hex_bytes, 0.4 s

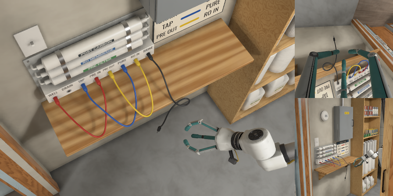R 158 1301 465, -67 67 32, -74 -65 -17, 35, tips 0 -24 200, 21 12 200, -21 12 200. Base. Camera 2092, 0 90 43, 100 0 0

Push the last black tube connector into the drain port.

7DB64B8CE7F37EE3A1CC3800800800800800800800800800800800800
